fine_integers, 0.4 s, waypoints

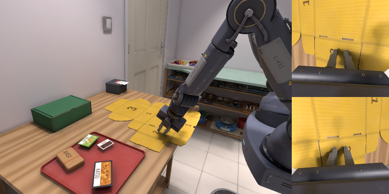R 502 -136 801, 42 18 -89, 91 0 42, 18. L 502 147 801, 41 -17 -89, -91 0 -42, 18. Base. Camera 282 750 1226, 42 -82 -38, -88 -48 4
50185,-13628,80095,20014,20867,6364,1807,50235,14721,80123,-19985,20865,-6295,1787,0,0,0

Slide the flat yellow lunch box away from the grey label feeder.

50166,-12442,81447,20592,21265,5619,2007,49099,14080,81332,-20075,20930,-6154,4246,-4,57,-8
